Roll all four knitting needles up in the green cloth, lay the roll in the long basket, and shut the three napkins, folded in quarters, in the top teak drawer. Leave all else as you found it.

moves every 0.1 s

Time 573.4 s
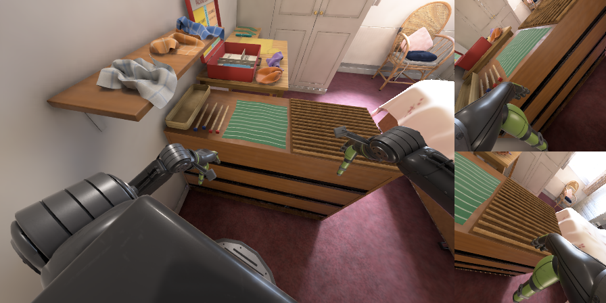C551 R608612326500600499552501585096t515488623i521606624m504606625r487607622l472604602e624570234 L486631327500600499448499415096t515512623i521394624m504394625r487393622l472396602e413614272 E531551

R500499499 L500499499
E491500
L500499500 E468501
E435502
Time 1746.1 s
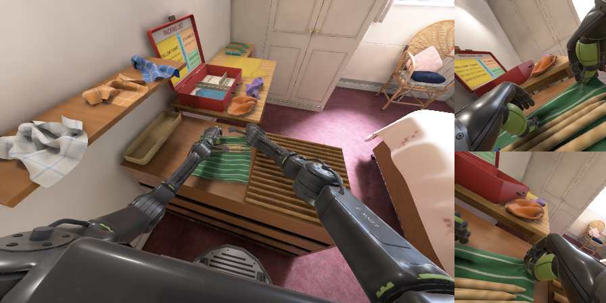C550 R526649399488595530530474592000t515545622i522556625m504554624r487552622l472553610e555586295 L490649398524582552492555417027t515474624i521432625m504431625r488430622l473428610e438619287 E512550

L501498503
L501498503502500500500
L501498503
L502498503501500500500
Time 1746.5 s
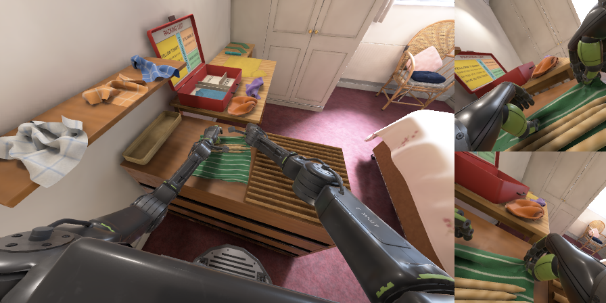C550 R525649399488595530530474592000t515545622i522556625m504554624r487552622l472553610e555586295 L490649400524581554492557418030t515476624i521431625m504430625r488430622l473428610e440619288 E512550

L501498504501500500500
L501499504501500500500
L501499503501500500500
L500498502
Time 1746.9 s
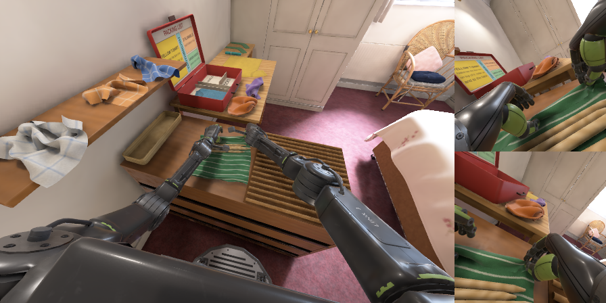C550 R525649399488595530530474592000t515545622i522556625m504554624r487552622l472553610e555586295 L490649402525580555492558419030t515476624i521431625m504430625r488430622l473428610e441618289 E512550

L500497502501500500500t500499500r500503500l500503500
Lm500501500r500501500l500501500
L500497501499500500500m500499500r500503500l500503500
L499496501498500500500t501495499i500503499m500501500r500504500l500504500
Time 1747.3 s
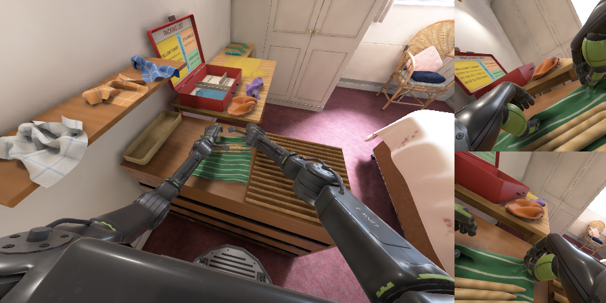C550 R525649399488595530530474592000t515545622i522556625m504554624r487552622l472553610e555586295 L490648403525580555492558419029t515475624i521431625m504431625r488432622l473430610e441617290 E512550

L499496501497500501500t501500500i499500500m500499500r500501500l500501500
L500497500497500501500t500497500i500501500m500501500r500502500l500502500
L500496501497500500500t500501501m500502501r500498500l500498499
L500496500498500500500t500497500m500501500r500502500l500502500
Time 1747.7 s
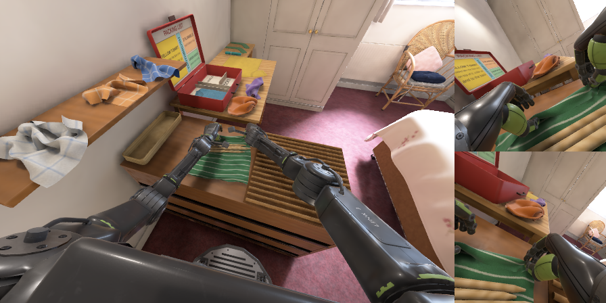C550 R525649399488595530530474592000t515545622i522556625m504554624r487552622l472553610e555586295 L490647404524582551492554417026t515473624i521432625m504431625r488434622l473432609e439615292 E512550

L500497500498500500500t500501500i500499500r500499500l500499500
Li500501500m500501500r500498500l500498500
Li500501500
L500498499
